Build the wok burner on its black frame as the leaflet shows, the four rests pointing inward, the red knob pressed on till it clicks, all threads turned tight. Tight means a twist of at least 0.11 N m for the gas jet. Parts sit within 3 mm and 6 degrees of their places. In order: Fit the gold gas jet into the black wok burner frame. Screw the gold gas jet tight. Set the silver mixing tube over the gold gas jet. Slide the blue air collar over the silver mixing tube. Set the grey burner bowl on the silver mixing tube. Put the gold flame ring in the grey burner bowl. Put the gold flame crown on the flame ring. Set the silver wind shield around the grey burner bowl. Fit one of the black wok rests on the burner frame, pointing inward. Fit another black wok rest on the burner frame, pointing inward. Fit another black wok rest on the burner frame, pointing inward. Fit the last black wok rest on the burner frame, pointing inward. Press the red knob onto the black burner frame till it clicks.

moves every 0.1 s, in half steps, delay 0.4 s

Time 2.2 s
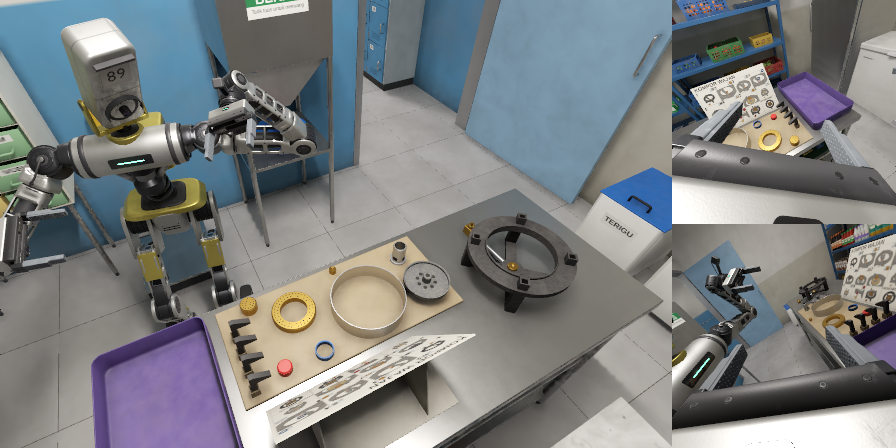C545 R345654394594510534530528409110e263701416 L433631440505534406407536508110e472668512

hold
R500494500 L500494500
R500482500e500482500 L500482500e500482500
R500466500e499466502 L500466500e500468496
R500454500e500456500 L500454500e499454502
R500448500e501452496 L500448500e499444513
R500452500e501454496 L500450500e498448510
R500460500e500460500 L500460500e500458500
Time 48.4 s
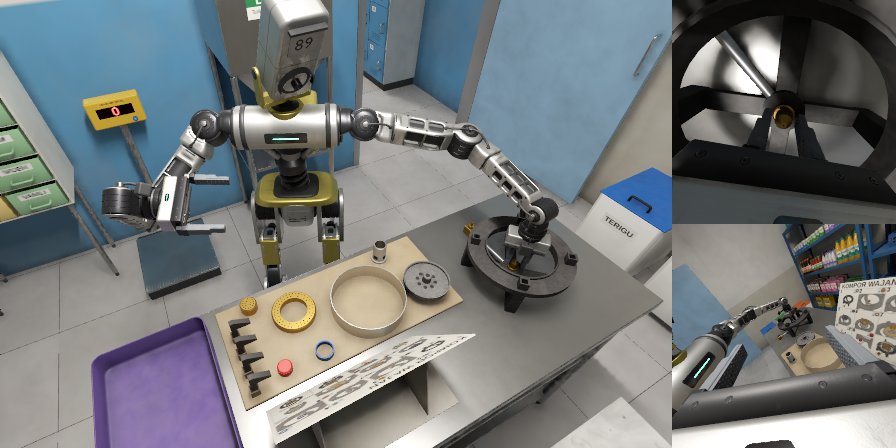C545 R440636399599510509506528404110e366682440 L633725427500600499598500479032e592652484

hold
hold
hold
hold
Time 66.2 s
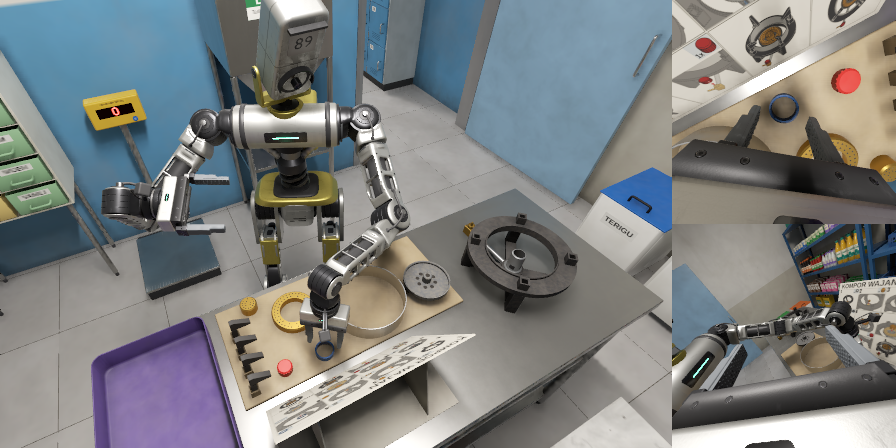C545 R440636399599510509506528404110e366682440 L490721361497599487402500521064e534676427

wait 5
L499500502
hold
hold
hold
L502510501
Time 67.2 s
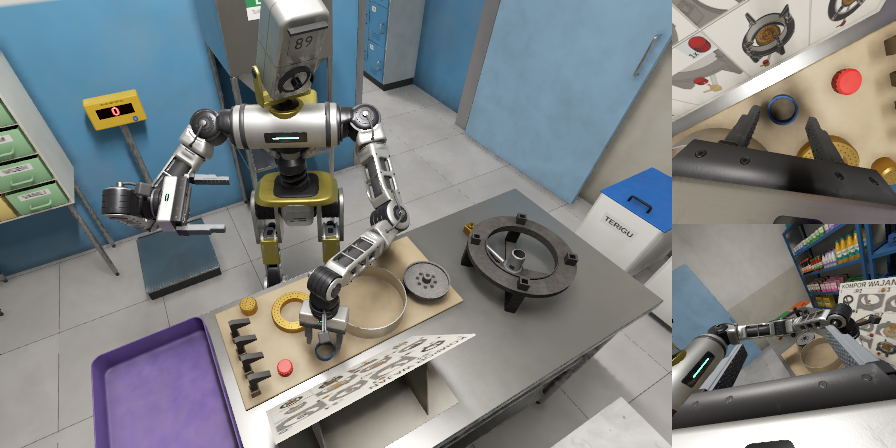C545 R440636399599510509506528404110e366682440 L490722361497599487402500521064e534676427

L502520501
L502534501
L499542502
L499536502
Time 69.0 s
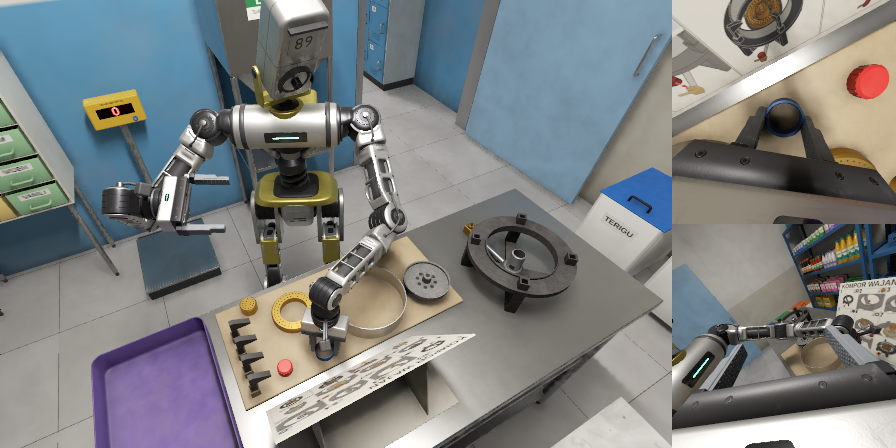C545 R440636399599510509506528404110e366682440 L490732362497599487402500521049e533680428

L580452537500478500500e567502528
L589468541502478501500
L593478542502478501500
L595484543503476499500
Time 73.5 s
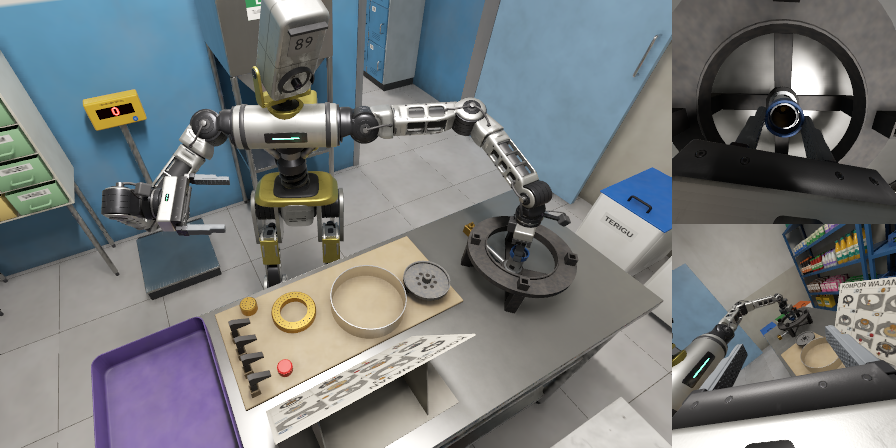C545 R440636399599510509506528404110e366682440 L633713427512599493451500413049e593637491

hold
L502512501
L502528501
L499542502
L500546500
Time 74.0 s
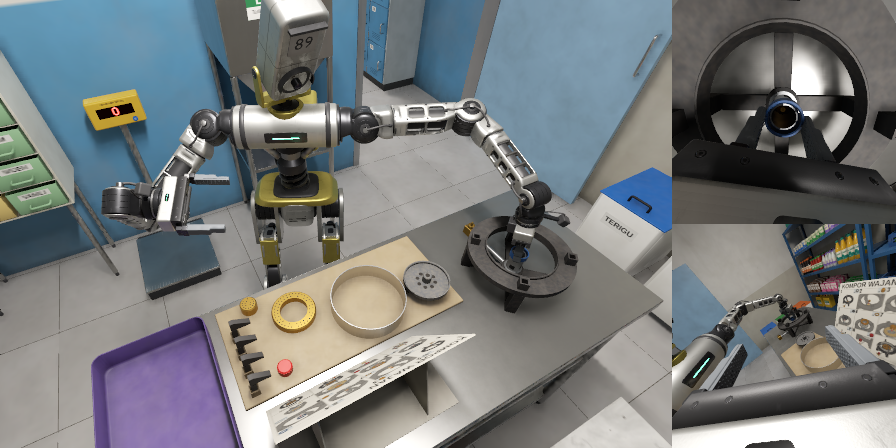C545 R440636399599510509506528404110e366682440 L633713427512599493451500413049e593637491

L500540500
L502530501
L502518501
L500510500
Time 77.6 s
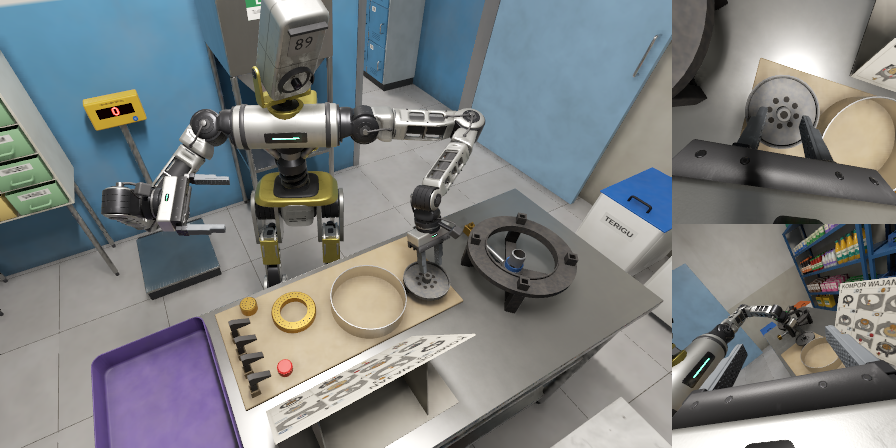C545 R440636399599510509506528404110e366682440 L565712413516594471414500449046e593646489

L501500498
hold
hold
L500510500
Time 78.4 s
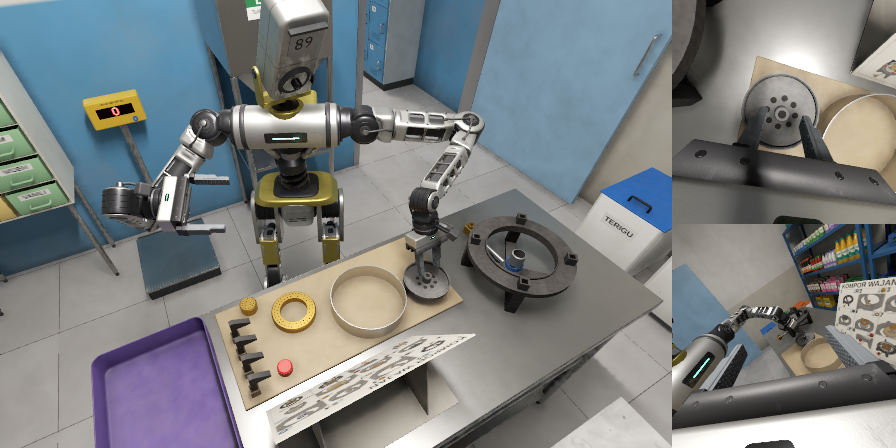C545 R440636399599510509506528404110e366682440 L564713413517594471414500450046e593646489

L500526500
L500516500
hold
L500502500
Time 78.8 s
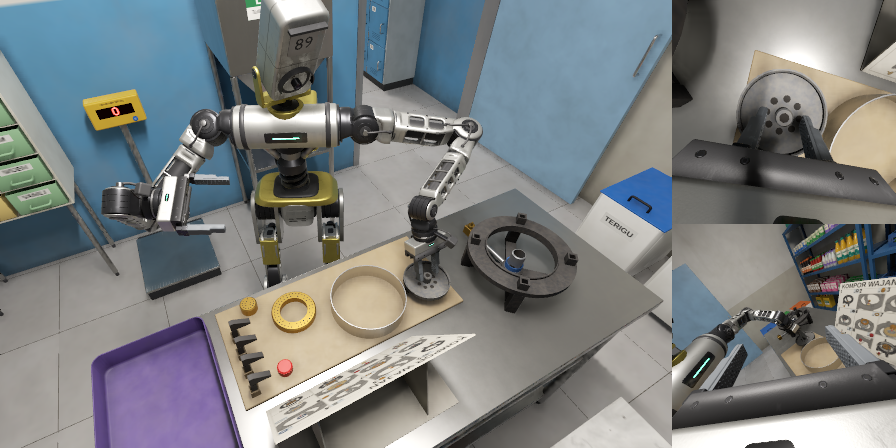C545 R440636399599510509506528404110e366682440 L565722413517594471414500450046e592652488

L500500500500500500460
L500500500500500500460
L500500500500500500469
hold
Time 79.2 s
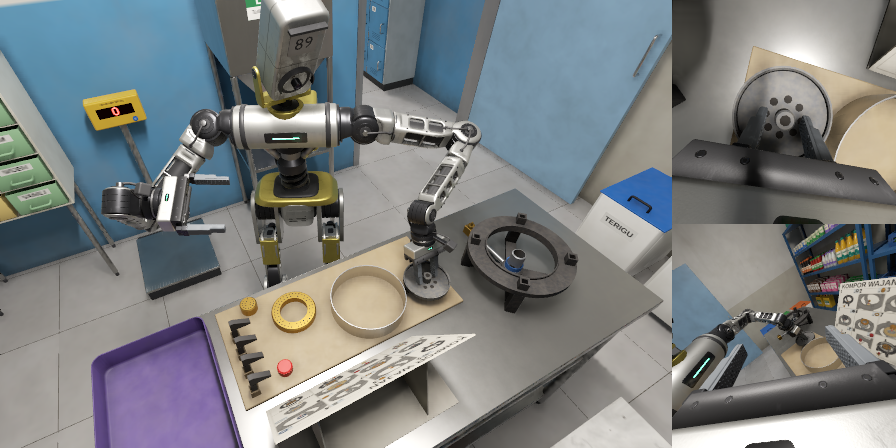C545 R440636399599510509506528404110e366682440 L565724413517594471414500450046e592653488

L500498500
L500486500
L502466501500496500500
L507432498498490499500
L514404503498486499500
L531398508499484497500
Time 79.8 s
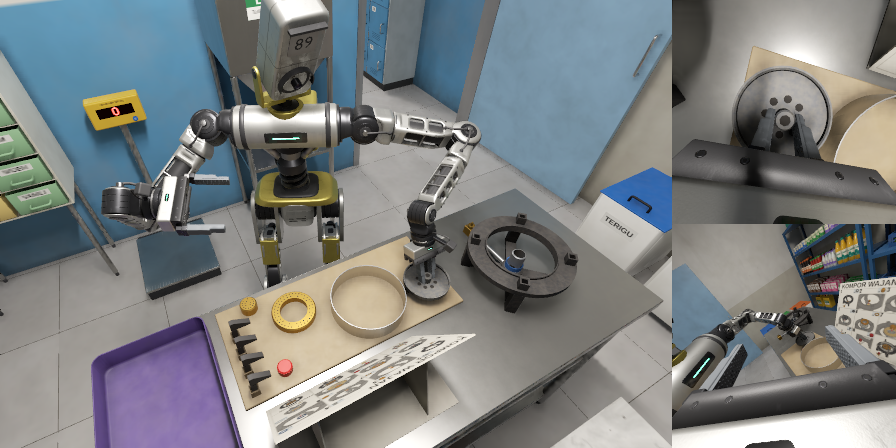C545 R440636399599510509506528404110e366682440 L565724413517594471414500450025e592654488

L551406511499482497500
L574422513498482499500
L590440517498482499500
L602462520499480497500
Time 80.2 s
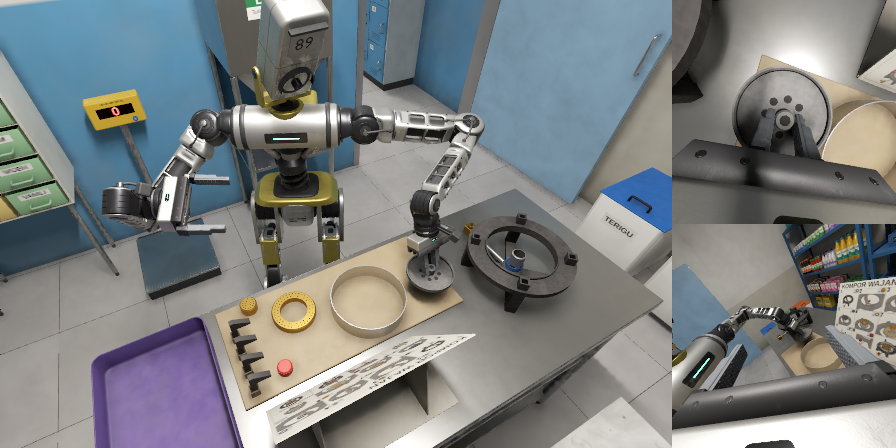C545 R440636399599510509506528404110e366682440 L567709414519594473418500443025e593639490

L605480521499480497500
L607490522501482498500
L605494523501482498500
L605498523499482497500
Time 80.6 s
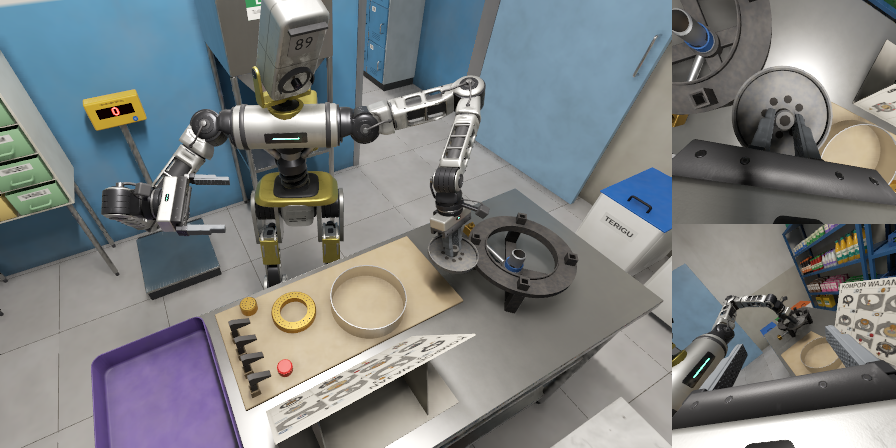C545 R440636399599510509506528404110e366682440 L584695417522594475427499432025e589618497

L605498523499482497500
L599498521501482498500
L589500519501482498500
L565508514499486497500
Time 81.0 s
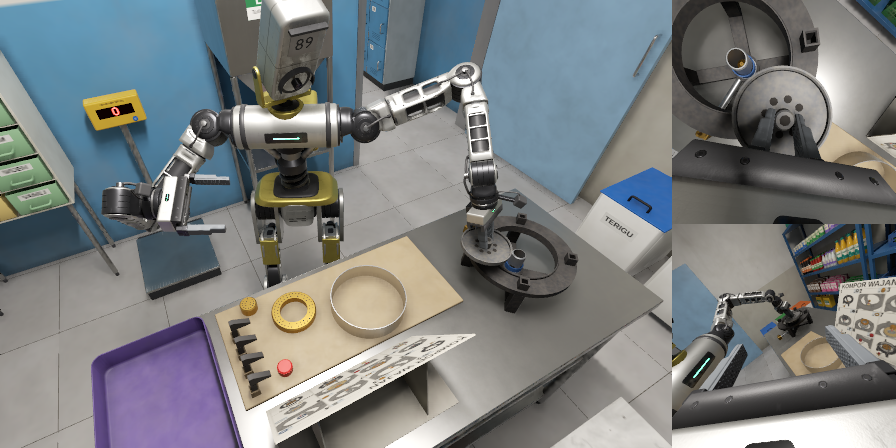C545 R440636399599510509506528404110e366682440 L605694421525594479436500423025e587616500

L540512509499492497500
L515510506500496500500
L504504501
hold
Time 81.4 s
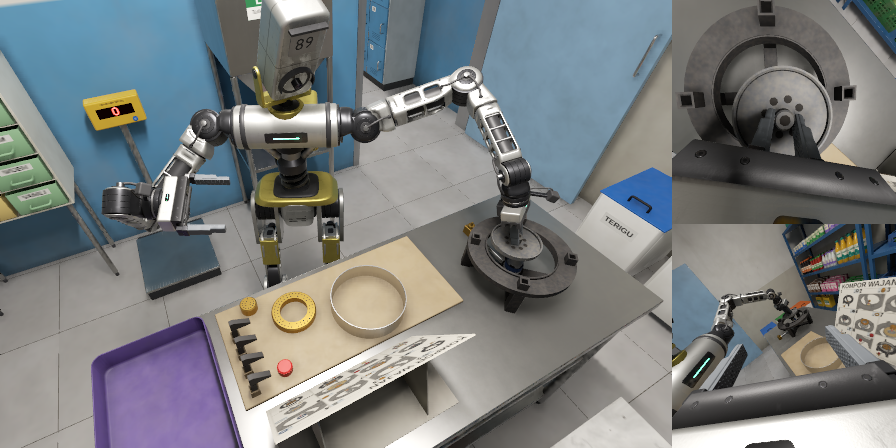C545 R440636399599510509506528404110e366682440 L627696426528594482447500415025e589619499

hold
hold
hold
hold
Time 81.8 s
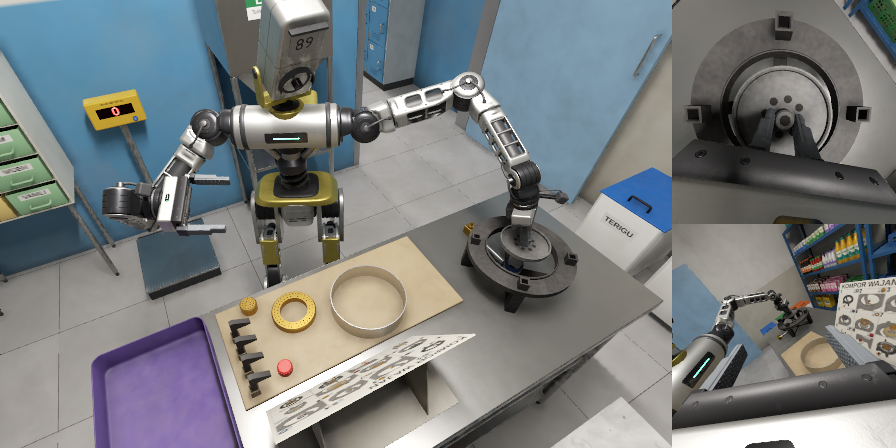C545 R440636399599510509506528404110e366682440 L633699427529594483451500413025e590622498

hold
hold
L497492501
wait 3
L500502500
L501512498
L500516500
L500514500
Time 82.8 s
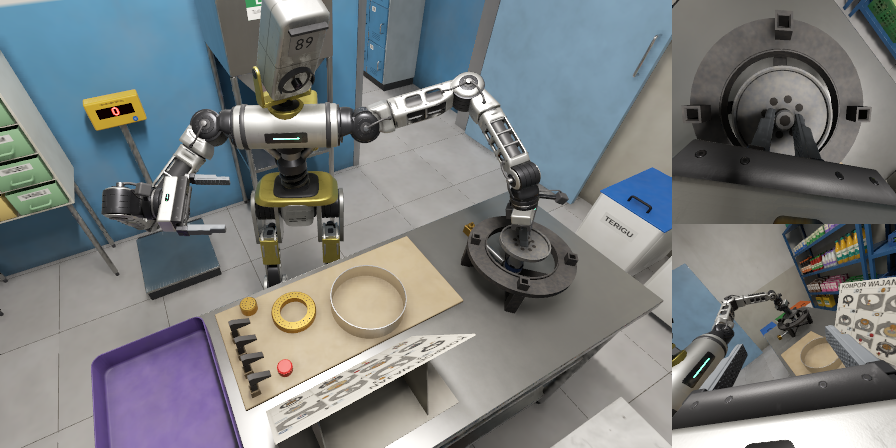C545 R440636399599510509506528404110e366682440 L633699427529594483451500413025e590621498

L497514501
L497514501
L497508501
L500500500
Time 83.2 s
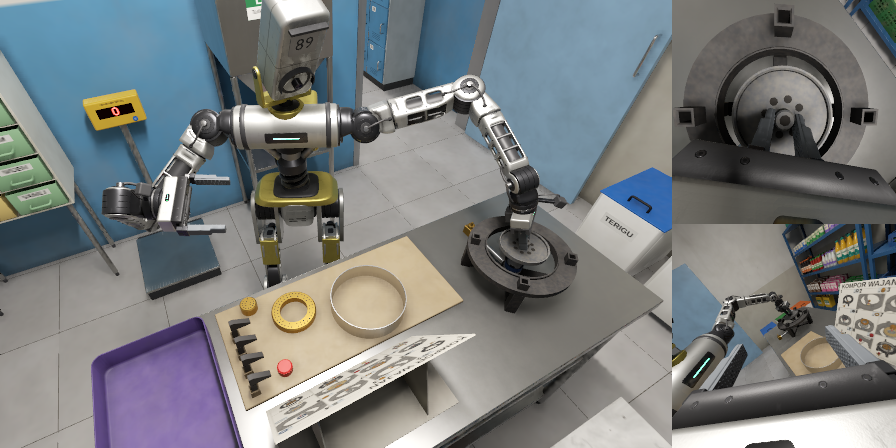C545 R440636399599510509506528404110e366682440 L634703427529594483451500413025e590624497

hold
hold
L497496501
hold
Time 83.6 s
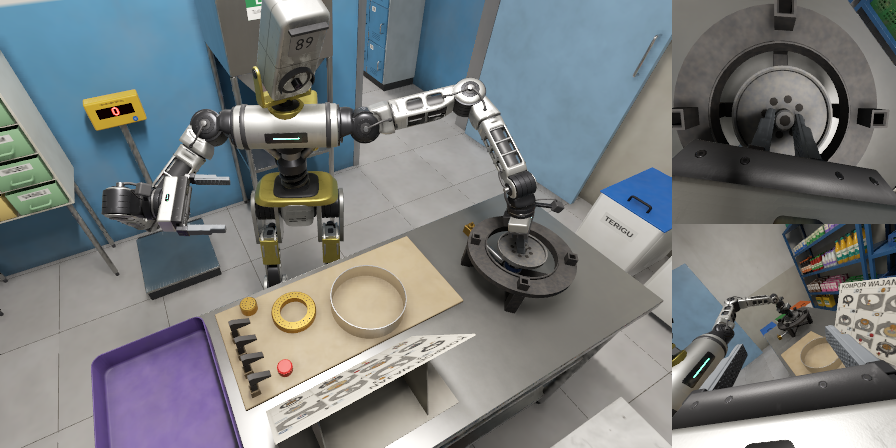C545 R440636399599510509506528404110e366682440 L633706427529594483451500413025e591625496

hold
L500500500500500500512
L500496500
L497486501
L494474500502504501500
L473458492502512501500
L446450484502520501500
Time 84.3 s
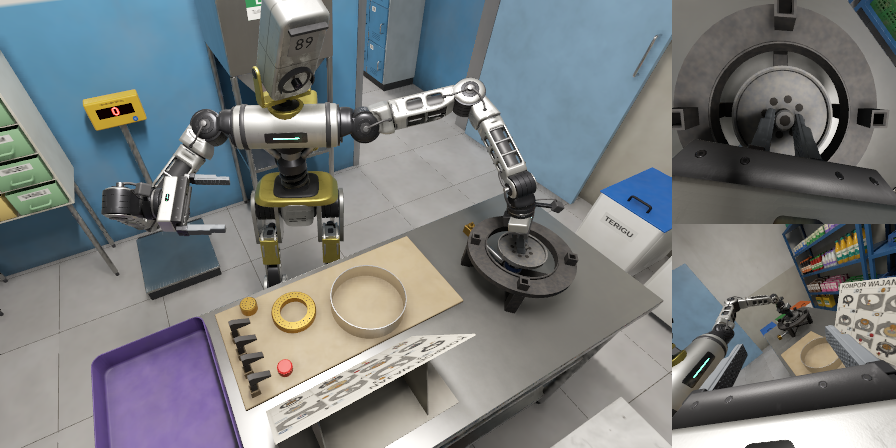C545 R440636399599510509506528404110e366682440 L634706427529594483451499413037e591625496

L421466478501524503500
L405488474503528503500
L400502470503528503500
L398510470501528503500e506514496
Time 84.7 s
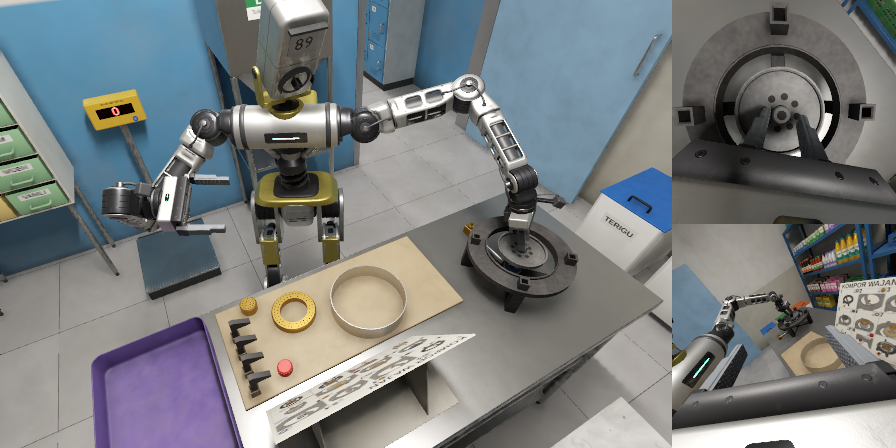C545 R440636399599510509506528404110e366682440 L629699425528594482446500416037e589620499

L397516472501528503500
L399516472503526503500
L399516472503526503500
L400516470503528503500
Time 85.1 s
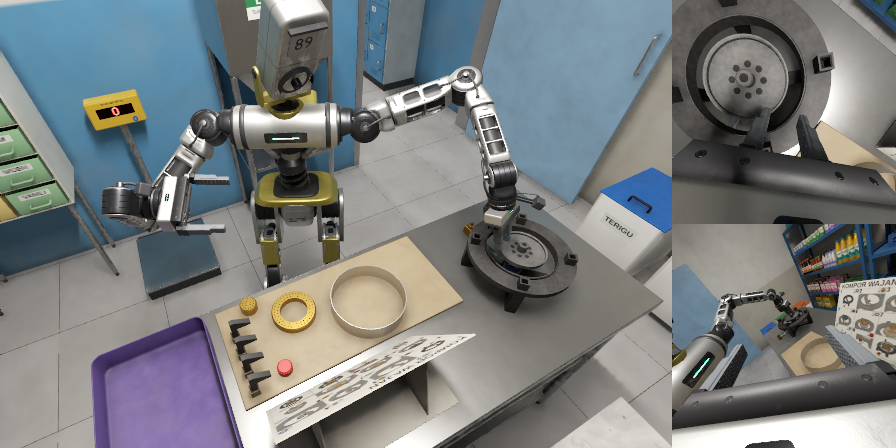C545 R440636399599510509506528404110e366682440 L608696419522595478429500429037e589619499

L399516472503528503500
L399516472502528501500
L399516472502528501500
L402516471501526503500
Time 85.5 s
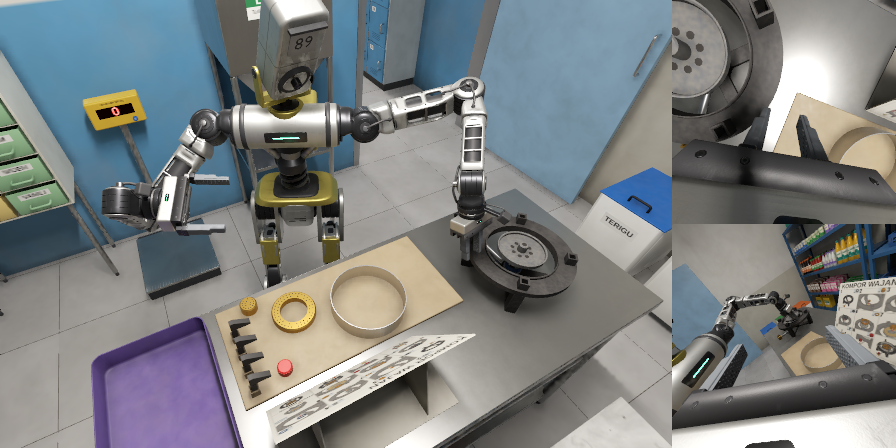C545 R440636399599510509506528404110e366682440 L589699414517596476418500443037e591625495

L400516470504526501500
L397516472504528501500
L396516471502528501500
L397516472502528501500
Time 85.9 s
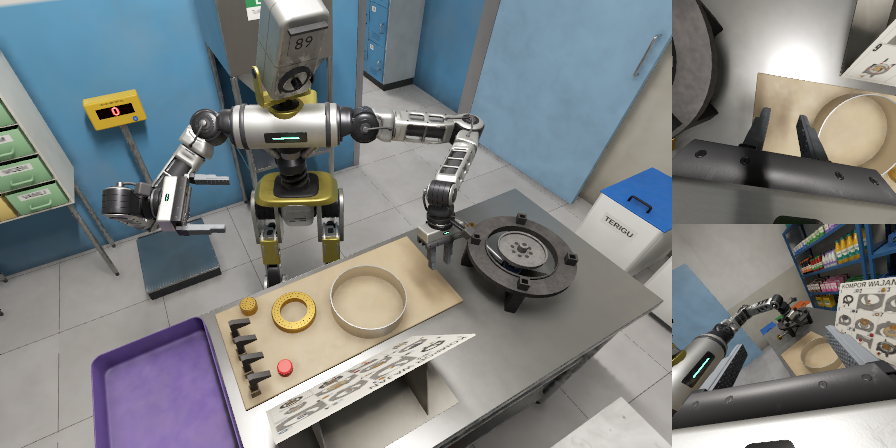C545 R440636399599510509506528404110e366682440 L566703408510596475407500463037e592651486

L399514472504528501500
L400516475504528501500
L400516475502526501500
L401516473502526501500e444510434
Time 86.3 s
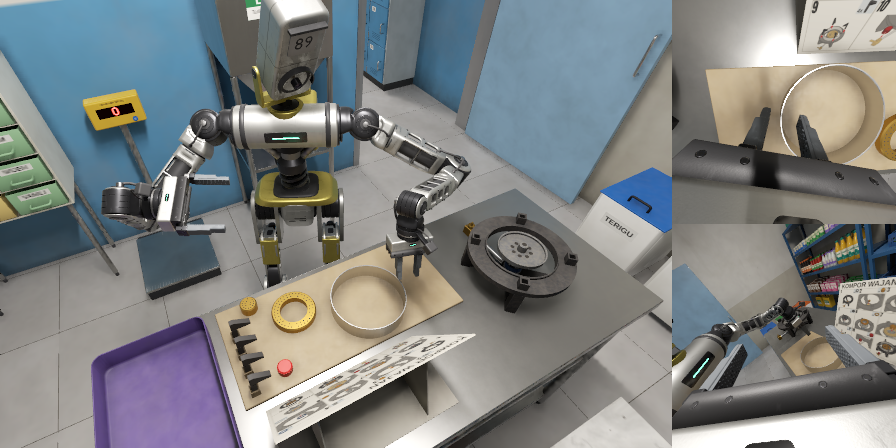C545 R440636399599510509506528404110e366682440 L543706401504597476401500483037e583673470

L399516472503528499500e446498434
L399514474503528499500
L400514475504528501500
L403516474504526501500
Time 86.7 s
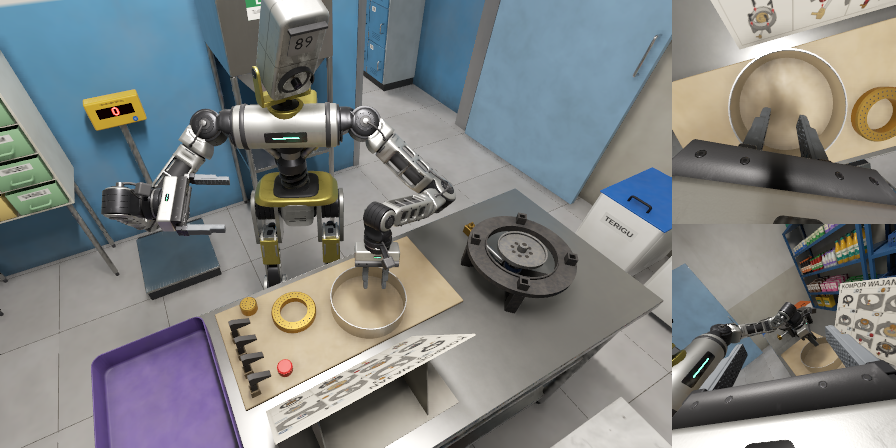C545 R440636399599510509506528404110e366682440 L521710395499598478400500504037e570681454

L407516475502526501500
L416516479500524500500
L442520484500518500500
L468522490500512500500
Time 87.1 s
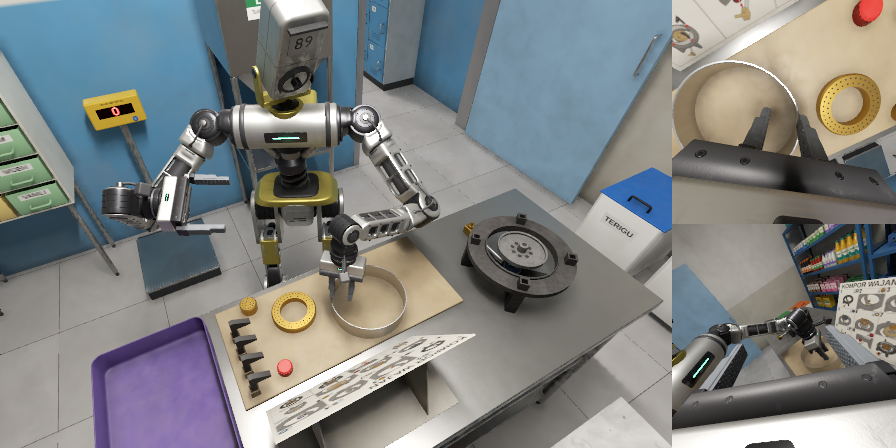C545 R440636399599510509506528404110e366682440 L496714389495598482404500528037e552682438

L486518497500506500500
L494510500
L500504500
hold
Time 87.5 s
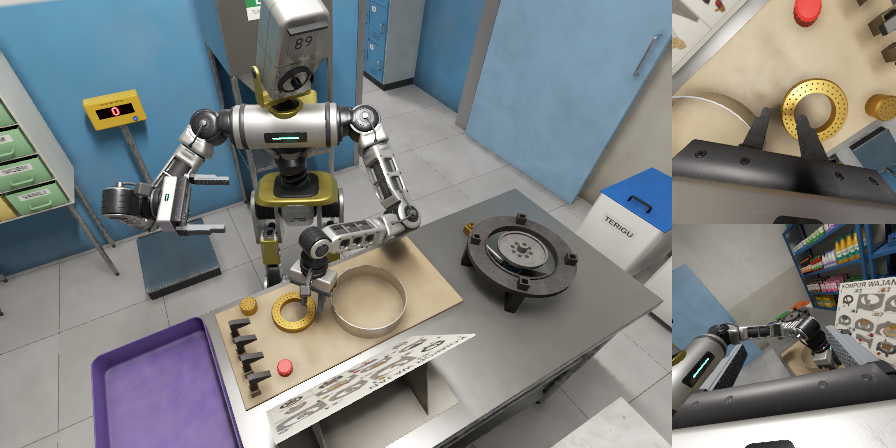C545 R439636399599510509506528404110e366682440 L480718384493598484410500543037e542682433

hold
L500500500
hold
hold
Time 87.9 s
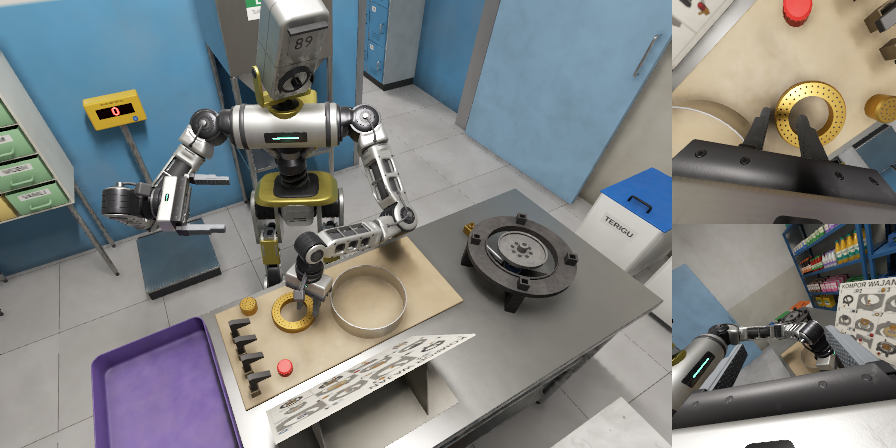C545 R440636399599510509506528404110e366682440 L479720384493598484410501545037e541682433

hold
hold
L500502500
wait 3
L501508503
L501520503502502501500
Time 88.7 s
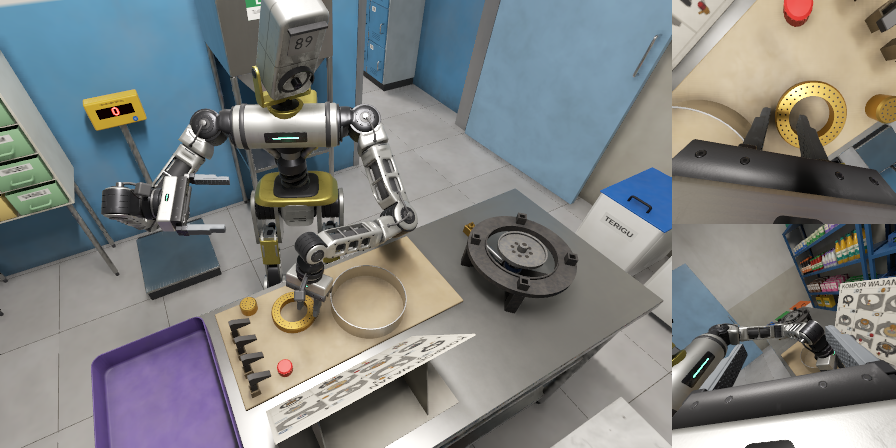C545 R440636399599510509506528404110e366682440 L479720384492598484410500544037e541683433

L502534501
L502542501
L501538503
L502526501
L500514500
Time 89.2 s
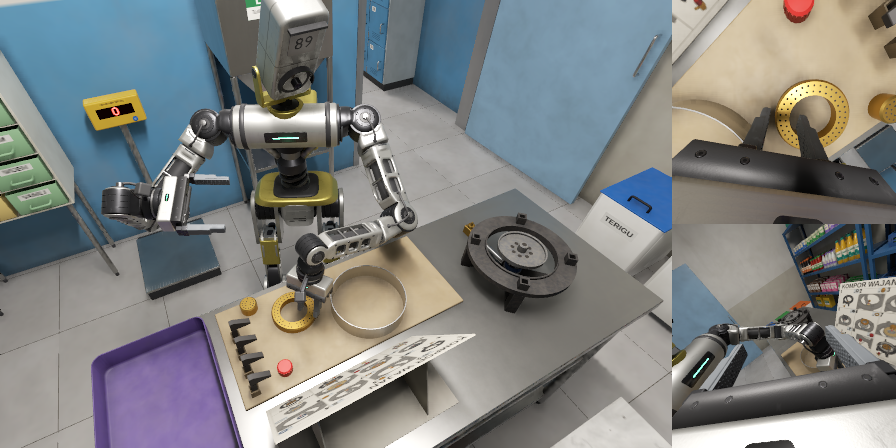C545 R440636399599510509506528404110e366682440 L479723384492599485411500545037e541684434

L500506500
hold
L500500500500500500463
hold
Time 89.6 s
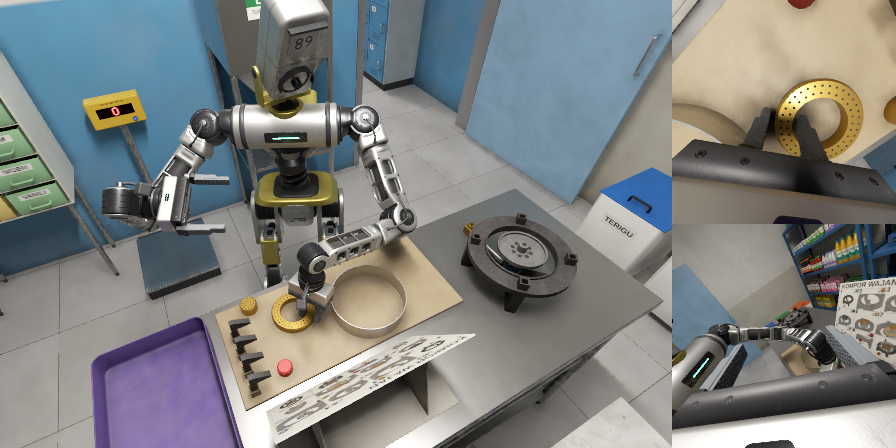C545 R440636399599510509506528404110e366682440 L480730385492599485411500545037e542686435

hold
hold
L500498500
L502486501500500500500
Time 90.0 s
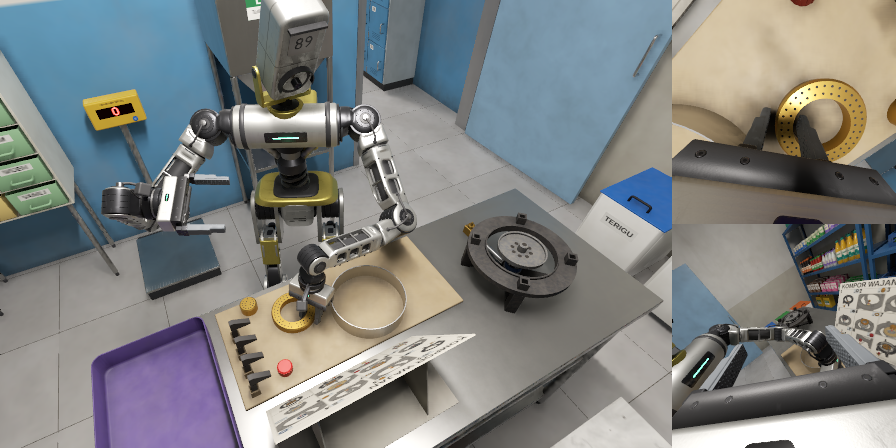C545 R440636399599510509506528404110e366682440 L480731385492599485411500545035e542686435

L504468501500496500500
L514440503499488502500
L529418509499480502500
L553420518501476503500
L574434524501476503500e565474516
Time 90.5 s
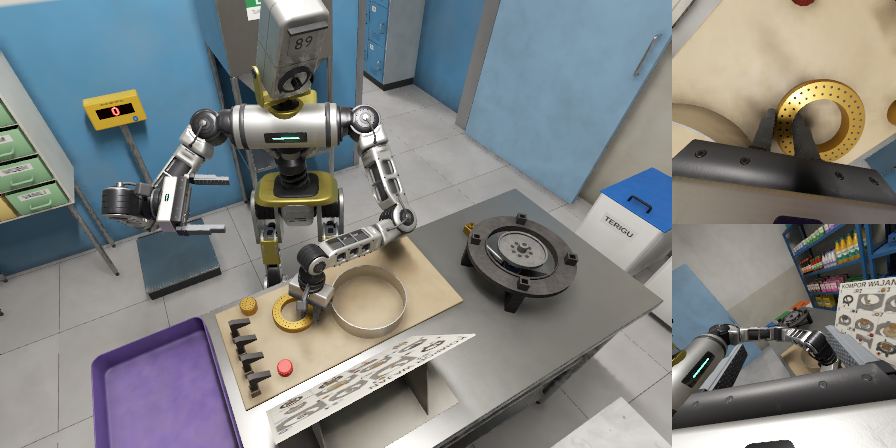C545 R440636399599510509506528404110e366682440 L480729385493599485410501544024e542685435

L590450528499474502500e584460526
L595464532499474502500e589458536
L598476535502474501500e584470549
L599482533502474501500e576476559
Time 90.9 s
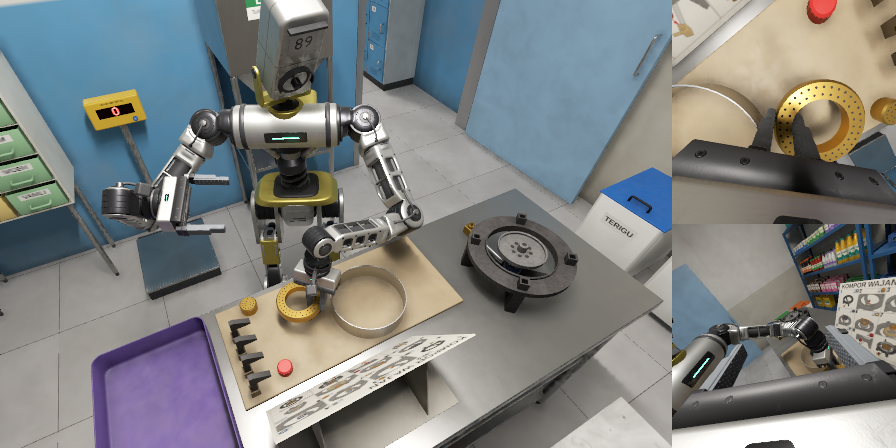C545 R439636399599510509506528404110e366682440 L489714388495599484405500530024e551680436

L601484532501474503500
L601486532499474502500
L600486534500474500500
L600486534500474500500
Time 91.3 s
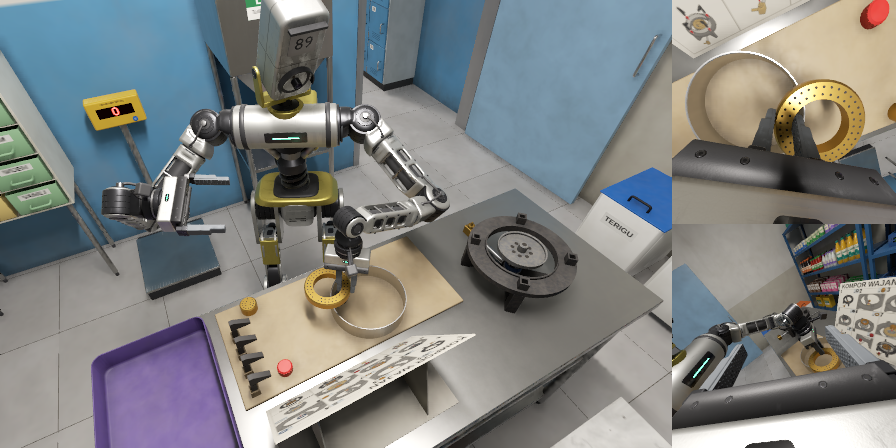C545 R440636399599510509506528404110e366682440 L510707395498598483401500511024e569673446

L600486534500474500500
L600486534500474500500
L599486533499474502500
L599484533499474502500
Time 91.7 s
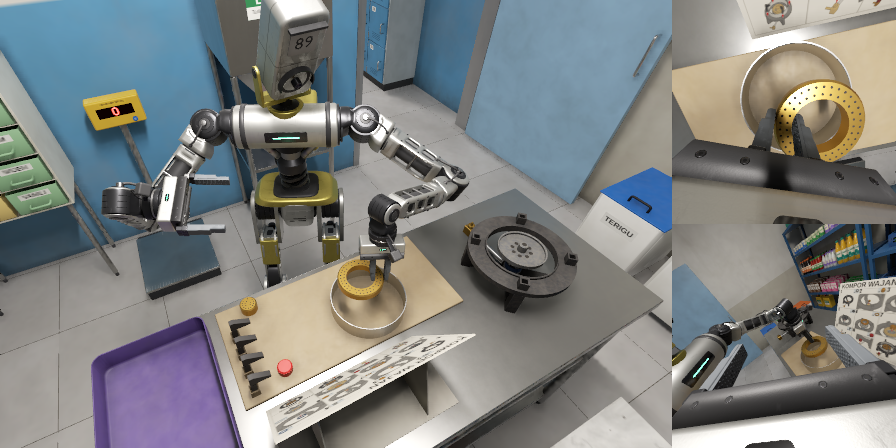C545 R440636399599510509506528404110e366682440 L533705402502598483400500491024e584665463

L600484534500474500500
L600486534500476500500
L599486533499476502500
L600484534499474502500
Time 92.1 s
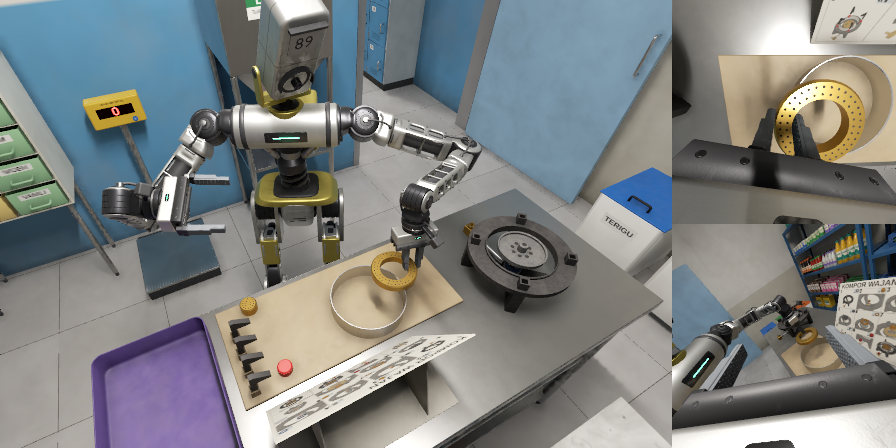C545 R440636399599510509506528404110e366682440 L555702410505598483404500471024e592651482

L600484534500474500500
L599484533500474500500
L599486533500474500500
L600486534500474500500
